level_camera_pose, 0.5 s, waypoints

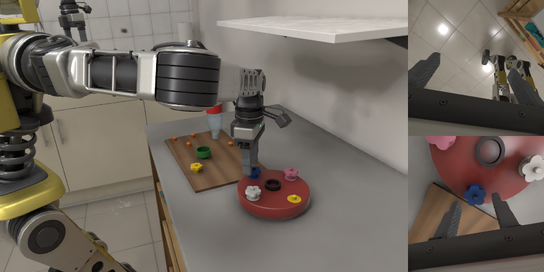R 93 381 679, 0 100 0, -39 0 -92, 50. L -509 127 1255, 0 100 0, 73 0 -69, 110. Base. Camera 450, -3 40 92, 100 7 0
R523595420500600500461500408050 L373532564500600500573500431110 B500500500

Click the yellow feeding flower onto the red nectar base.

R487598441500600500461500408050
